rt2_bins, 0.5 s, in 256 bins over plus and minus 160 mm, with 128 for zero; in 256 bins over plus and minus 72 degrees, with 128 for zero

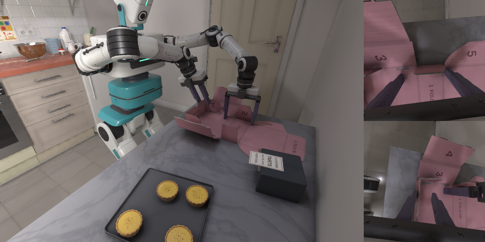R 410 104 871, 29 33 -90, 95 -4 29, 40. L 584 138 815, 0 0 -100, 99 13 0, 117. Base. Camera 811 -626 1242, -52 70 -50, 81 59 -1

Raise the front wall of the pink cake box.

0 123 119 106 150 156 143 175 128 128 128 128 128 128 22 128 128 128
